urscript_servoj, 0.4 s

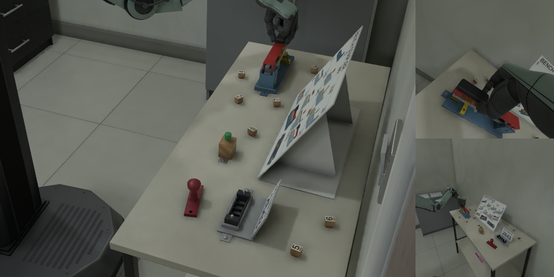R joints -40 47 58 -29 -78 46, 717 432 112, 4 -1 -100, 99 -11 4, 14, tips 20 33 148, 21 77 150, 8 54 76, -14 52 67. Torso joints 619. Base. Camera 900 -1191 911, -20 78 -60, 96 26 2
servoj([-0.7067, 0.8183, 1.0179, -0.4991, -1.3591, 0.8038])
rq_move(225)
set_thumb([0.020, 0.033, 0.148])
set_index([0.021, 0.077, 0.150])
set_middle([0.008, 0.054, 0.076])
set_ring([-0.014, 0.052, 0.067])
set_torso([0.619])
set_base([0.000, 0.000, 0.0000])

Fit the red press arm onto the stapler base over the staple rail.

servoj([-0.7060, 0.8181, 1.0076, -0.4997, -1.3497, 0.8091])
rq_move(255)
set_thumb([0.023, 0.058, 0.140])
set_index([0.025, 0.052, 0.141])
set_middle([0.008, 0.053, 0.076])
set_ring([-0.014, 0.051, 0.068])
set_base([0.000, 0.000, 0.0002])
